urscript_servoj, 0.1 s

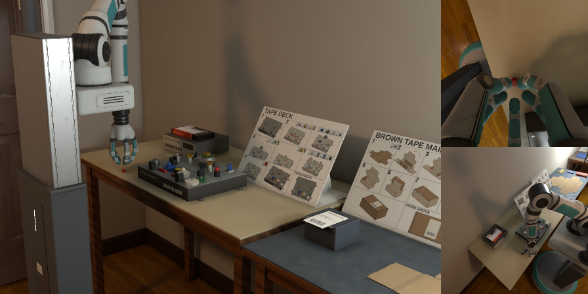R joints -44 50 133 0 -3 108, 286 220 850, 0 0 -100, 43 -90 0, 24, tips 0 -20 147, 19 -6 147, 12 16 146, -12 16 146, -19 -6 146. Torso joints 843. Base. Camera -733 -1685 1484, 60 75 -26, 78 -62 0
servoj([-0.7706, 0.8698, 2.3211, 0.0079, -0.0488, 1.8921])
rq_move(216)
set_thumb([0.000, -0.020, 0.147])
set_index([0.019, -0.006, 0.147])
set_middle([0.012, 0.016, 0.146])
set_ring([-0.012, 0.016, 0.146])
set_little([-0.019, -0.006, 0.146])
set_torso([0.843])
set_base([0.000, 0.000, 0.0000])

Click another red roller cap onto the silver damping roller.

servoj([-0.7714, 0.9474, 2.2824, 0.0274, -0.0903, 1.8732])
set_base([0.000, 0.000, -0.0002])
